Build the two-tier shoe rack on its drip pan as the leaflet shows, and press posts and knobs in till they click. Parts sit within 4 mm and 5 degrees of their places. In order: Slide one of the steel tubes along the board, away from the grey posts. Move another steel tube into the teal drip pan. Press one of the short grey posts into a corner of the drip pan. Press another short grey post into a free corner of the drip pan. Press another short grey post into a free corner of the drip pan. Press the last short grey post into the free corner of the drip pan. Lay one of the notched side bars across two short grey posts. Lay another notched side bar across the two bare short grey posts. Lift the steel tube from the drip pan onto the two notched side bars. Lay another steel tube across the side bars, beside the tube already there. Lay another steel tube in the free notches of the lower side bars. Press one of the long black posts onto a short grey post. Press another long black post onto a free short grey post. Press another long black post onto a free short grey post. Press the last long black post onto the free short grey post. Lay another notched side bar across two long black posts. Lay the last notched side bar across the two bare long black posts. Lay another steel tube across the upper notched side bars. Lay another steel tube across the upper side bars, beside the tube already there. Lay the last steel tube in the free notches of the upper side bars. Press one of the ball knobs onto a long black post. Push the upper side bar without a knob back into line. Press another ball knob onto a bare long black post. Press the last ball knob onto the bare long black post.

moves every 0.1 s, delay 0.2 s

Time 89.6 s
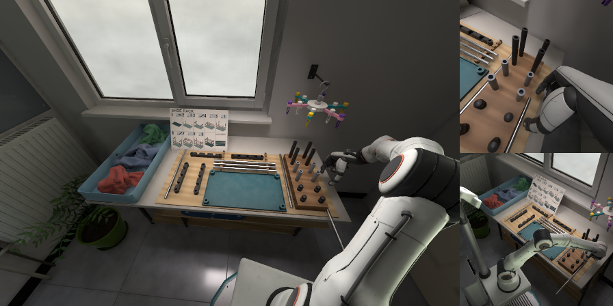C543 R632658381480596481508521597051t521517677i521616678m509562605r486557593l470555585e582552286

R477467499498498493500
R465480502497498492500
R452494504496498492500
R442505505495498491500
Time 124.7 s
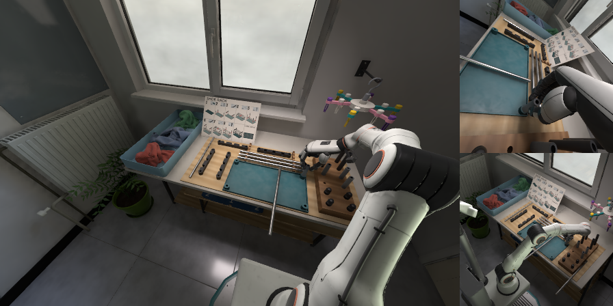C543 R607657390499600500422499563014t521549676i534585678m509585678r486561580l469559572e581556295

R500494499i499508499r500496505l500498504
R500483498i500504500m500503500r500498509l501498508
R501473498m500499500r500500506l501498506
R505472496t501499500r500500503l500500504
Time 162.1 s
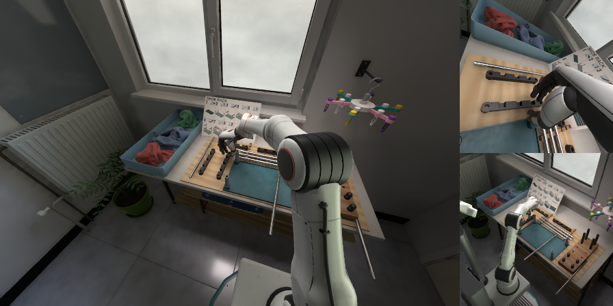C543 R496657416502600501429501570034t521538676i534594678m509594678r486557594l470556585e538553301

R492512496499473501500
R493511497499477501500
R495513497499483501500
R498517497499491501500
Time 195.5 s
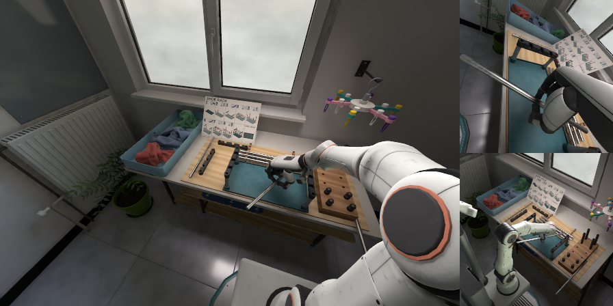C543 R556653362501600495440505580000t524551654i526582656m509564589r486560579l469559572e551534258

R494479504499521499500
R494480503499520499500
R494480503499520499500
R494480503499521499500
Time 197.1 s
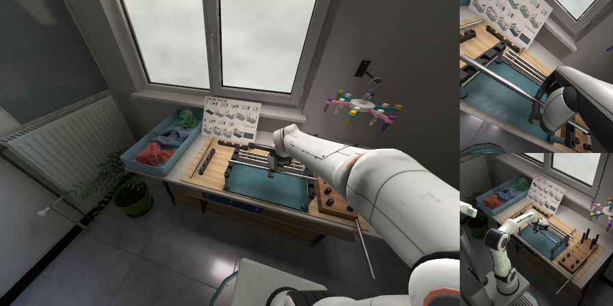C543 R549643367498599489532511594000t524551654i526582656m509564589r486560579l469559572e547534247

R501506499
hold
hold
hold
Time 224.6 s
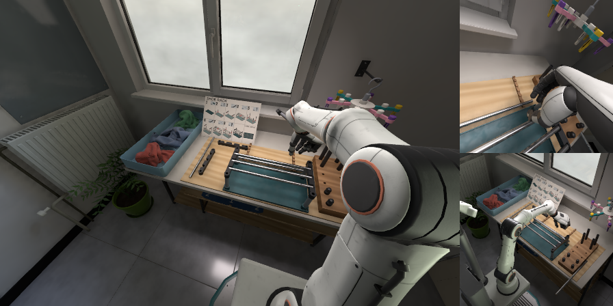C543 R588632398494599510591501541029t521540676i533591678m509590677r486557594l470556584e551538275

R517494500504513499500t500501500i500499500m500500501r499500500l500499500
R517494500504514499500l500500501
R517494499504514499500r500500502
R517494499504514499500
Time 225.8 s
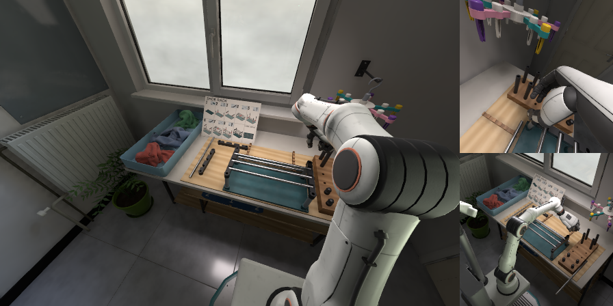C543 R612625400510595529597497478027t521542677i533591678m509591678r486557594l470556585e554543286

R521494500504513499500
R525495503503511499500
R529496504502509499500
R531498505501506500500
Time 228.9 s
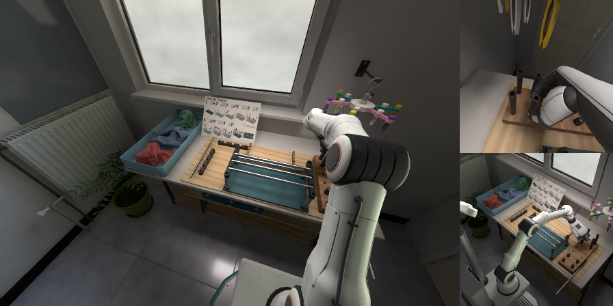C543 R636643404519593533588499452025t521543677i533589678m509590678r486557594l470556585e564554301

Rt500504500i500495500m500496500
Rt500499500i500498500m500496500
Rt500499500i500501500m500496501
R500498499m500499500
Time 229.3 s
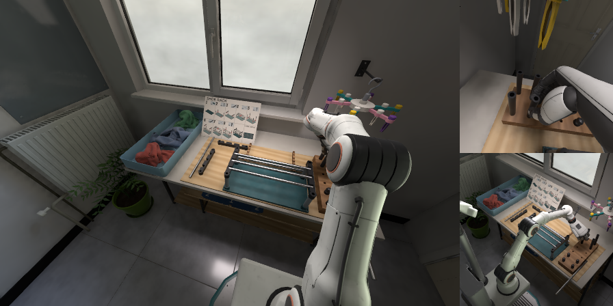C543 R636643404519593533588499452016t521547677i534584678m509585678r486557594l470556585e564554301

R500491499t500508498i499496499m500499499r500500499l500500499
R500483499t501513497i499493498m500498498r500500496l501500496
R500478499t501508498i500495499m500498499
R500477499t501508498i499495499m500497499r500500496l501501496
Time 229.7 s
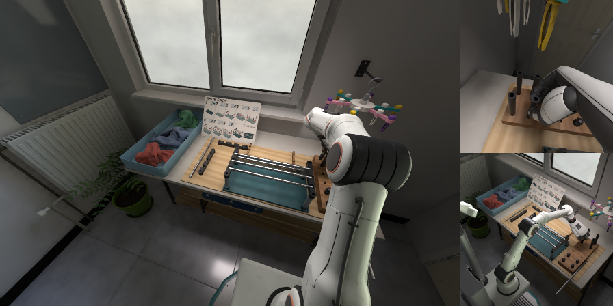C543 R636641404519593533588499452015t521548677i533584678m509583678r486557593l470556584e563553300

R500480499t501509497i499494498m500496498r500500496l501501496
R500485499t501510497m500495498r500500496
R500492499i499494498r500501496l500501497
Rt501511497r500501496l500501497
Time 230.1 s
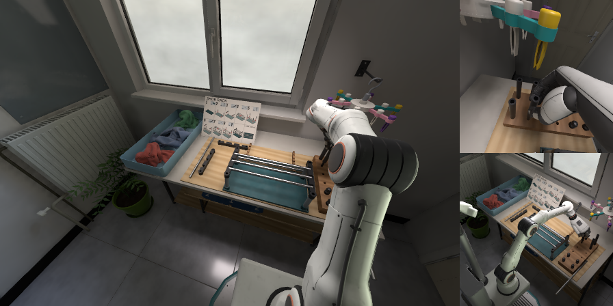C543 R636632404519593532588499452013t521548676i534583678m509583678r486557587l470557579e563552298

Rr499501496l500501497
Ri499494498m499495498r499501496l500501497
Rt502512497l500501497
Ri499493498r500502498l500501498
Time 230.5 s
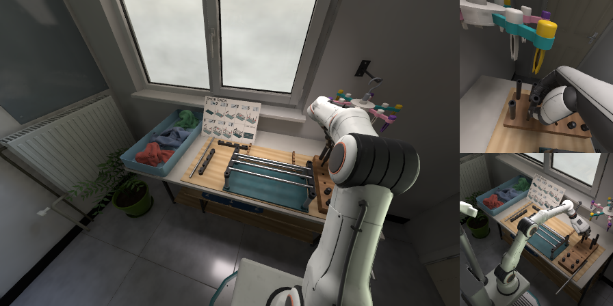C543 R636631404519593532588499452013t521548676i534583678m509583678r486558582l470558575e563552298

hold
Ri498493498r500502499
R500497499t502515495i498491497m500494497
R498485499t503523492i497487495m500490495
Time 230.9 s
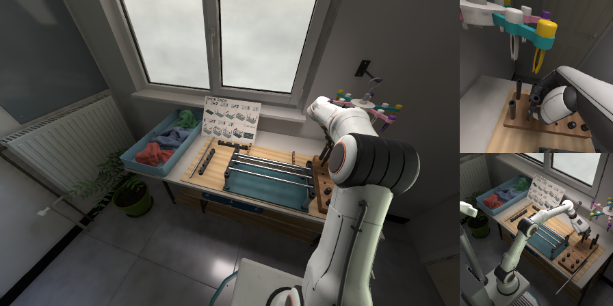C543 R636631404519593532588499452013t521549676i534583678m509583678r486560580l469559572e563552298

R495473498t503524492
R484467495501500501500t503525491i497486495m499488494
R472469493501499503500
R457476489502498504500
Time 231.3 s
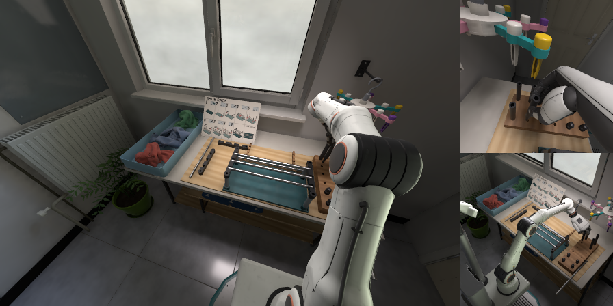C543 R634624403519593533587499452012t522550676i534583678m509583677r486561580l469559572e561550295

R447485486502498504500t503525491
R440489485502498505500
R439489485502498505500
R439489484502498505500
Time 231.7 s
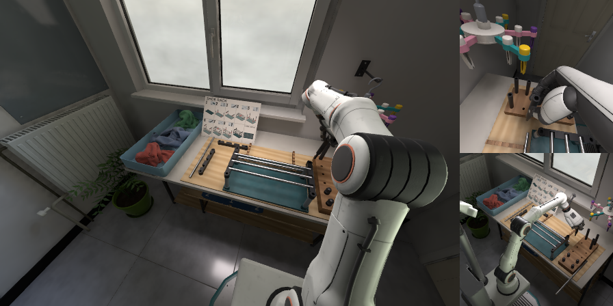C543 R614615399514592536589505454012t521550676i534583678m508583677r486561580l469559572e554542284

R437489484502498505500
R437490484501498504500
R438490485500498503500
R437490485
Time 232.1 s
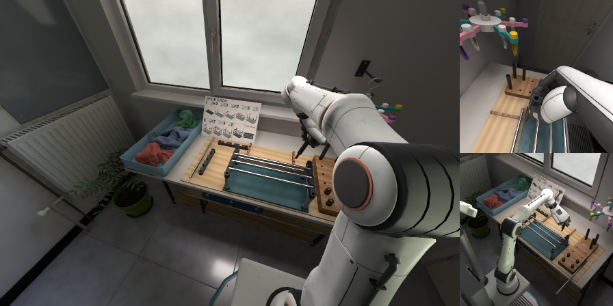C543 R587610393507591540589512457012t521550676i534583678m508583677r486561580l469559572e547538273

R437489485499500502500
R437489485499500501500
R437489486498500500500
R436490486498501499500
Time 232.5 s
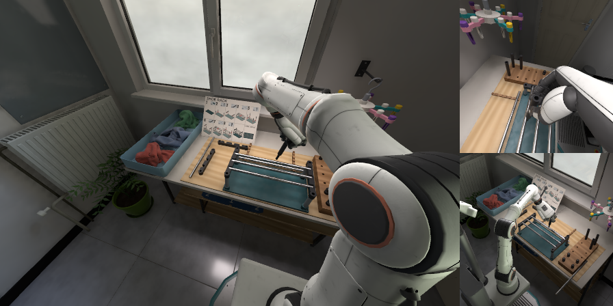C543 R560605386506591541590513457012t521550676i534583678m508583677r486561580l469559572e542537269

R436490486497502497500
R436490486497502496500
R436490487497502496500
R438490487497502496500
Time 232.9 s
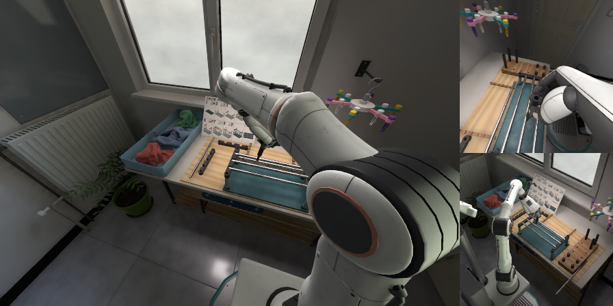C543 R532601380511592538589508455012t521550676i534583678m508583677r486561580l469559572e534539273

R440492487497502496500
R449498489497501497500
R461505492498501498500
R476517495499501499500
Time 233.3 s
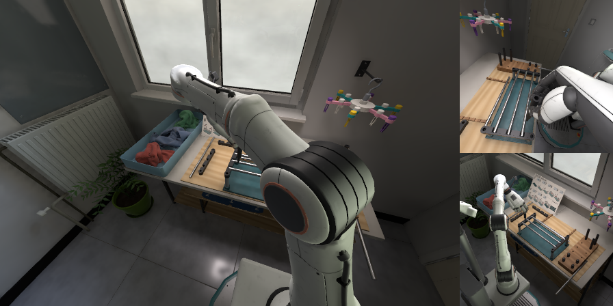C543 R506597374519592534588500452012t521550676i534583678m508583677r486561580l469559572e522545281

R488527498
R496526499
R500518499
R501509499
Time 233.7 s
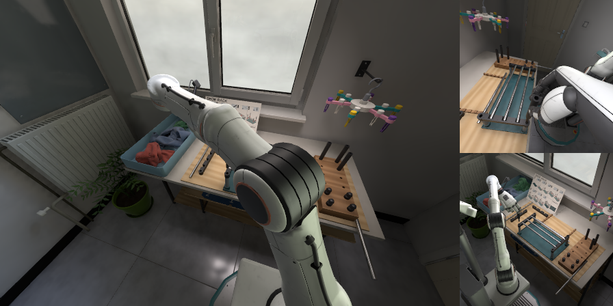C543 R497605372521592533587497451012t521550676i534583678m508583677r486561580l469559572e517547283

R501502499500500500500
hold
hold
hold
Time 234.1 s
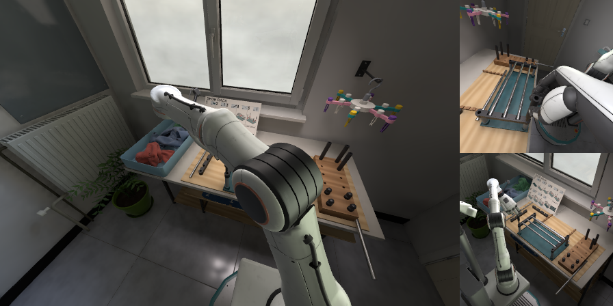C543 R497609372521592533587497451012t521550676i534583678m508583677r486561580l469559572e517547283

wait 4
Rt502524491i497485494
R502499499
hold
hold
hold
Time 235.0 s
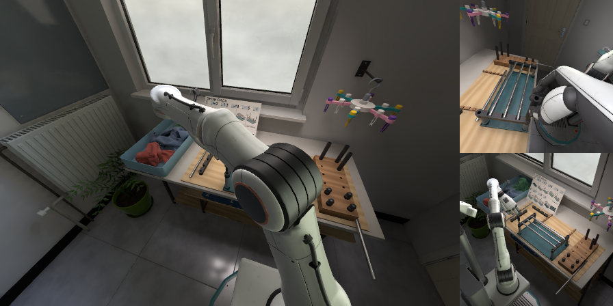C543 R497609372521592533587497451011t521550676i533583678m508582677r486561580l469559572e518547283

R500501499498500500500
R500502499497500500500
R501504500498500499500
R501504500499500499500
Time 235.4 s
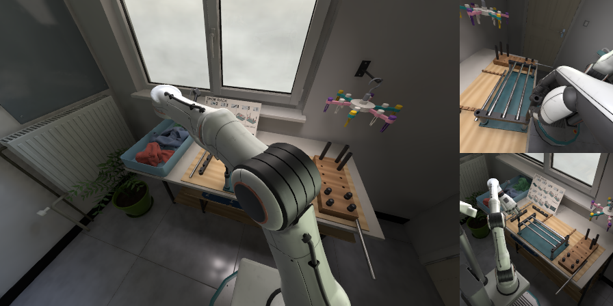C543 R497610372521593530587496451011t521550676i533583678m508582677r486561580l469559572e517548284

R501505499499500500500
R501504499
R501502499
hold
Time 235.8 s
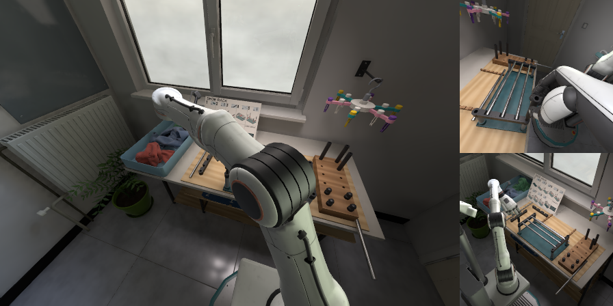C543 R497612372522593529587495451011t521550676i533583678m508582677r486561580l469559572e516549285

hold
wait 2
R501503499
R500507499
R500509499
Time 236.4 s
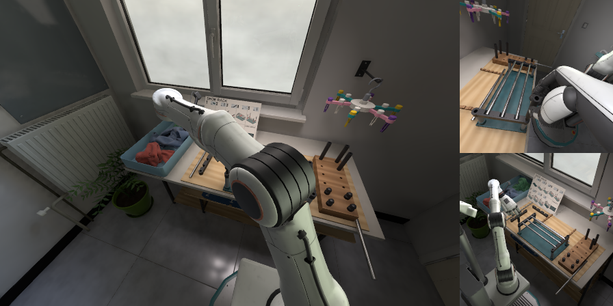C543 R497613372522593529587495451011t521550676i533583678m508582677r486561580l469559572e516549285

R500509499
R501508499
R501507499
R501504499
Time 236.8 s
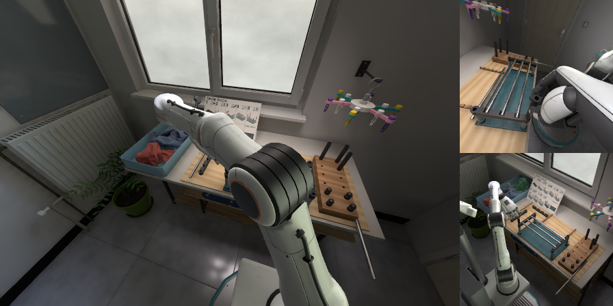C543 R497617372522593529587495451011t521550676i533583678m508582677r486561580l469559572e516549286

hold
hold
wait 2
R501504499t503526491i497484494m500487494
R501509499
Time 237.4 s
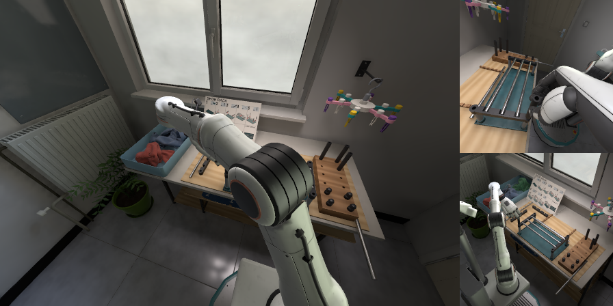C543 R497618372522593529587495451011t521550676i533583678m508582677r486561580l469559572e516549286

R501512499
R501511499
R501512498
R501516499t503528489i497486495m499488494
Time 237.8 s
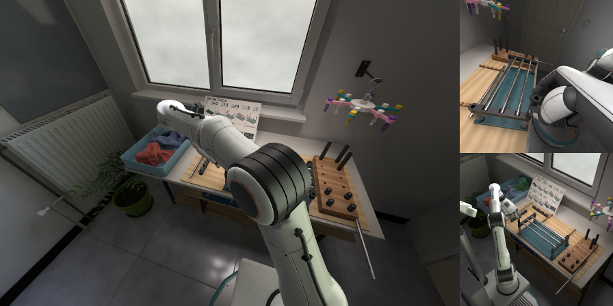C543 R497622373522593529587495451011t521550676i534583678m509583677r486561580l469559572e516549286

hold
hold
R502509499
R502504499
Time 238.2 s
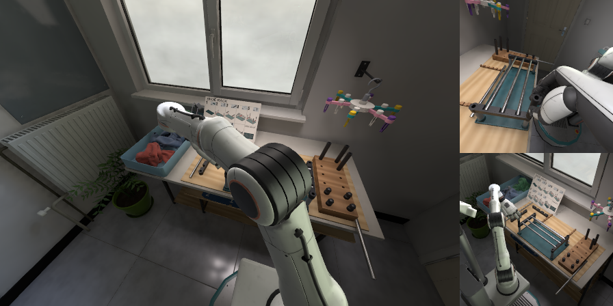C543 R496622373522593530587495452011t522551675i534583678m509583677r486561580l469559572e515550287

R502499499
R502496499
R502496499
R502496498
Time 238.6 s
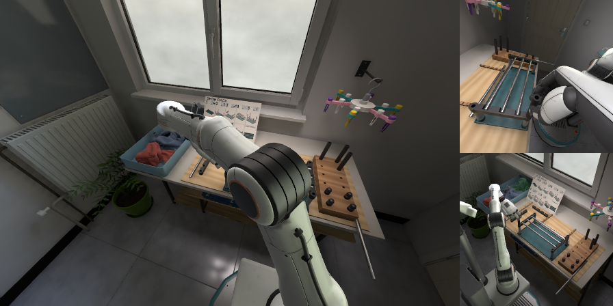C543 R496622372522593529587495452011t521551675i534584678m508583677r486561580l469559572e516550286

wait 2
R501497498t502514496i499492498m500494498
R501498498t501500500i500500501m500499500
Rt500499500i500501500m500501500
R501499499t500499499i499502499m500502499
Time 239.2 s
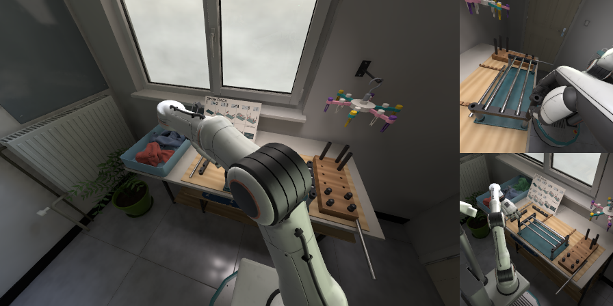C543 R497622372522593529587495451013t521549676i534584679m508583678r486561580l469559572e516550286

Rt500499499i500502499m500503499
Rt500498500i500503500m500503500
R501498499t500492501i500508500m500508501r500500504l501498504
R500494499t500492501r500498505l500498504
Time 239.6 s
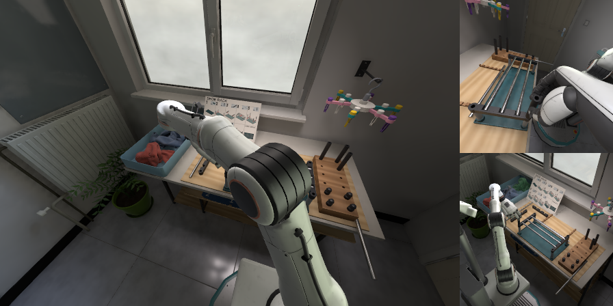C543 R497622372522593529587495451018t521547675i534587678m508586677r486561580l469559572e516550286

R500483499t500495501m501505501r500497509l501497508
R500472499m501502500r500498507l500499505
R502468499r500500505l500500504
R505471500m500501500r500500503l500500502
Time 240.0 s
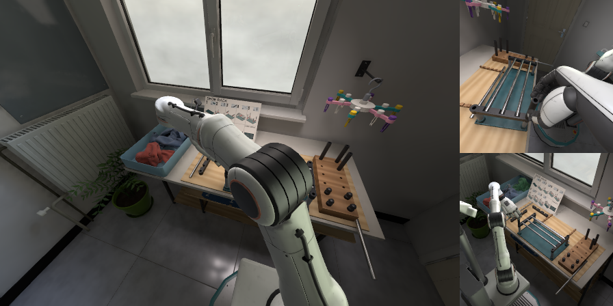C543 R496615372522593529587495451033t521539677i534594678m509593678r486558589l469556580e516549286

R513483503r500500503l501500502
R523497506501501499500t500499500l501500502
R537508510501502499500r500499502l501500502
R548513512501502500500l500499502
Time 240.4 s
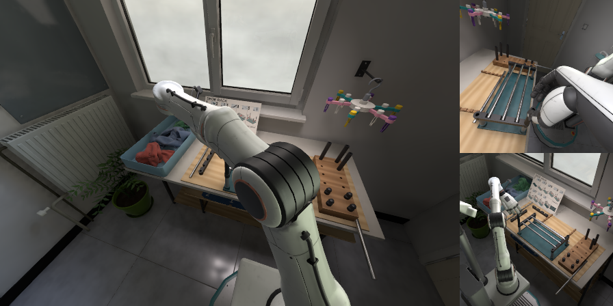C543 R502607374522593529587495451033t521539677i534594678m509594678r486558593l470556583e519548285

R556515514502502500500l500499501
R557515514502502499500
R558516514502502499500
R558517514502502500500
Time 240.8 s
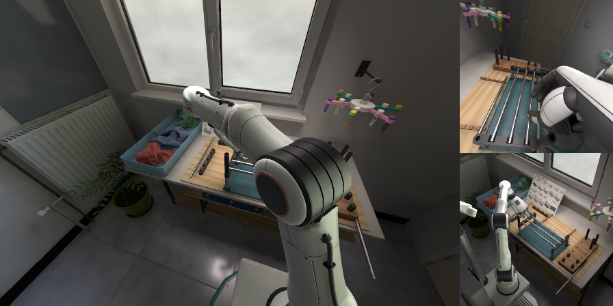C543 R524614380523592530586495448034t521538677i534594678m509594678r486557594l469555584e527544284

R559516514502502500500
R559516514502502499500
R558516514501503499500
R558516515501503499500
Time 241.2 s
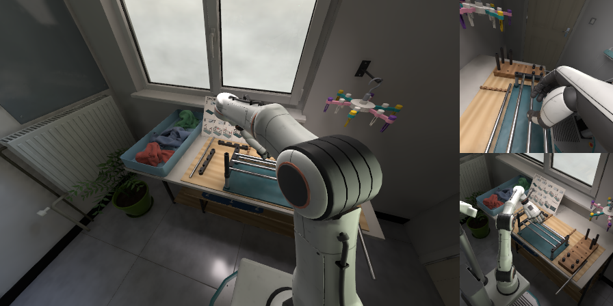C543 R549622387524592532584497446034t521538677i534594678m509594678r486557594l469555584e535543285

R559516515502502499500
R559516514502502499500
R559516514502502499500
R559516515503502499500
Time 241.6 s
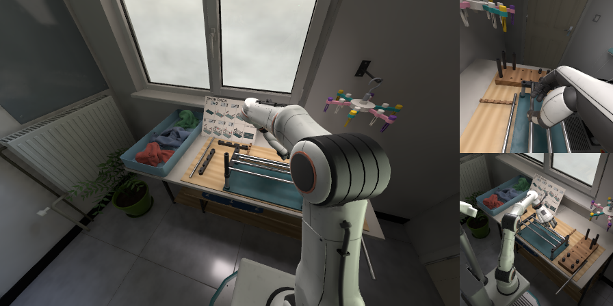C543 R575630394525591532582497443034t521538677i534594678m509594678r486557594l469555584e541546291

R559516515503502498500
R559516515502502498500
R559516515502502499500
R559516514502502499500
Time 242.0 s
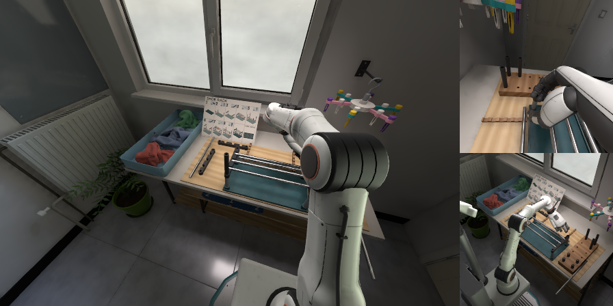C543 R600637402527590533580498440034t521538677i534594678m509594678r486557594l469555584e549550298

R557516514502502499500
R555516514502502498500
R545519512502501498500
R532523508502501499500
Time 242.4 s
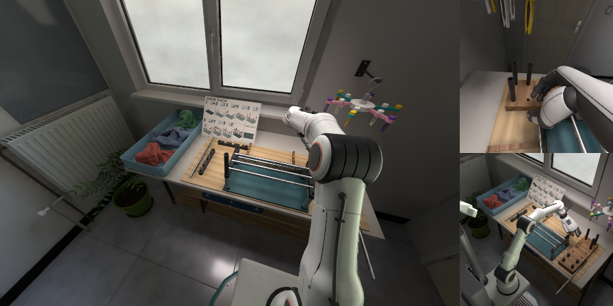C543 R625645408528590534578498438034t521538677i534594678m509594678r486557594l469555584e559559307

R518524504
R508522501
R502512500
R500503499
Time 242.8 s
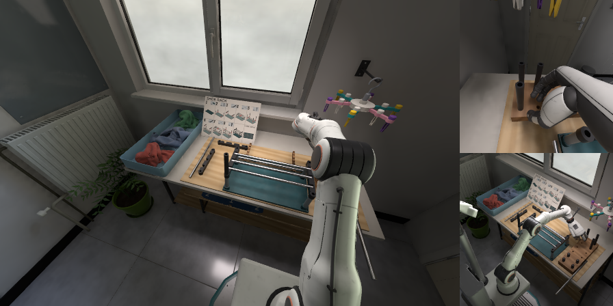C543 R634655411529589534578499437034t521538677i534594678m509594678r486557594l470555584e563565312

hold
hold
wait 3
R499499500
hold
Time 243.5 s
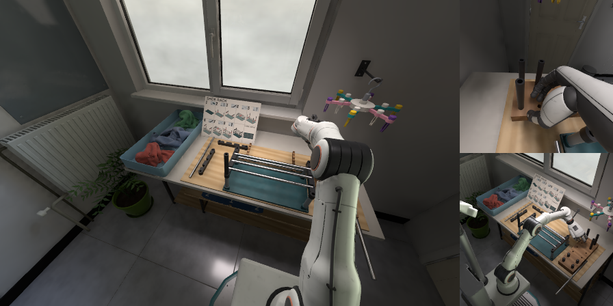C543 R634656411529589535578499437034t521538677i534594678m509594678r486557594l470555584e563565312

hold
hold
R504500504
R508500511
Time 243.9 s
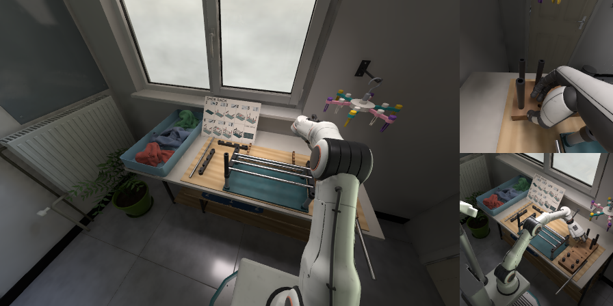C543 R634656411529589535578499437034t521538677i534594678m509594678r486557594l470555584e563565312

R511500514
R512499514
R510499511
R507499508
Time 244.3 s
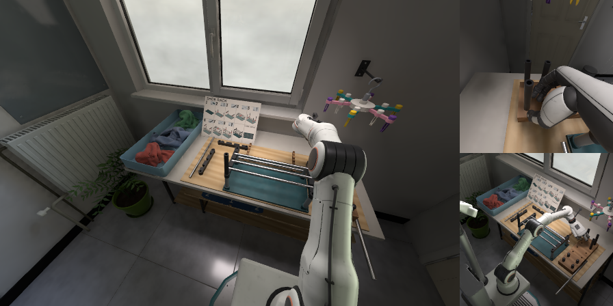C543 R638656417529589534578499437034t521538677i534594678m509594678r486557594l470555584e566572317

R504498504
hold
R500499499
hold
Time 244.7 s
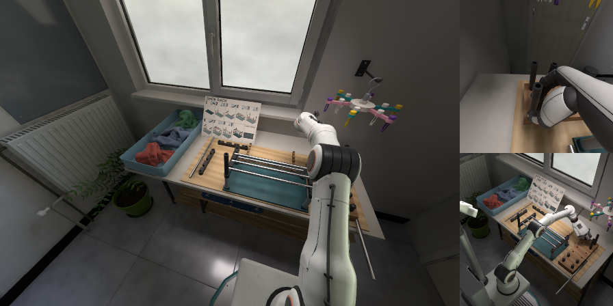C543 R640656420529589534578499437034t521538677i534594678m509594678r486557594l470555584e567574318

hold
Rt500505500i500495500m500495500
R500498499
R501497498t500505500i500495500m500495500
Rt500504500i500495500m500495500
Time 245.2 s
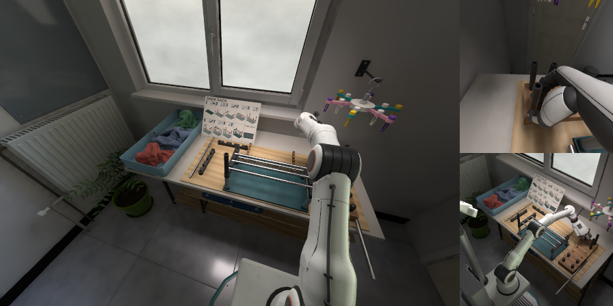C543 R640656420529589535578499437027t521542677i534590678m509590678r486557594l470555584e567574318

Rt500504500i500495500m500495500
Rt500504500i500495500m500495500
Rt500505500i500495500m500495500
Rt500500499i500497500m500499500
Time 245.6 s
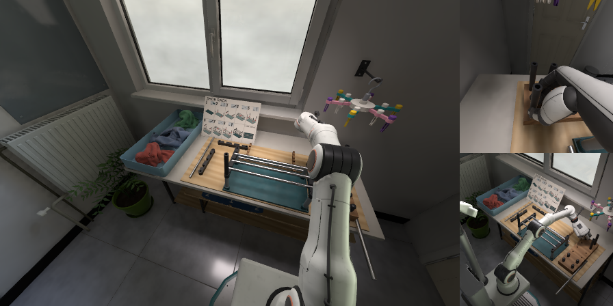C543 R640656419529589535578499437017t521546677i534585678m509585678r486557594l470555584e567574318

Rt501506498i499498499m500498498r500500499l501500499
R500498499t501512496i499496498m500495497r500500496l501501497
R500491499t502517495i499494497m499493497r500500496l501501496
R500483499t501515496r500500496l501501496
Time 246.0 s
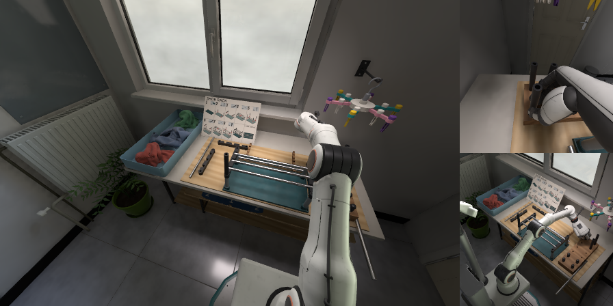C543 R640656419529589535578499437014t521547676i533583678m509583678r486557592l470556583e567574318

R500478499i499493498r500500496l501501496
R500478499r500500496
R500481499t502513496r500501496l500501497
R500485499r499501496l500500497
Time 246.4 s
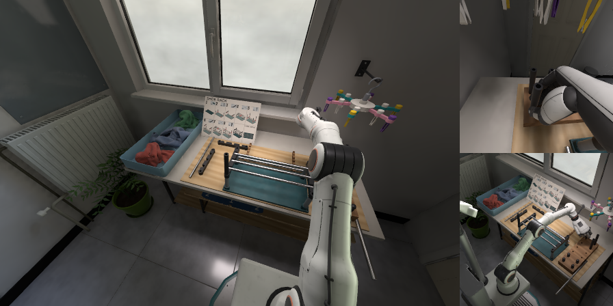C543 R640648419529589535578499437013t521549676i534583678m508583678r486557587l471557578e566572317

R500491499r499501496l500501497
hold
Rr500502497l500501498
hold
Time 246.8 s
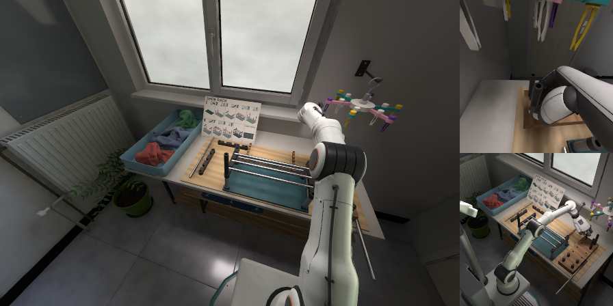C543 R640644419529589535578499437013t521549676i534583678m508583678r486558581l470559574e566571316

hold
R494494497t502520494i497489496m500490496r499502499
R485488495t503524492i497487495m500488495
R470483492t503525491i497486495m500487494
R456481490t503525491r500501499l500501499
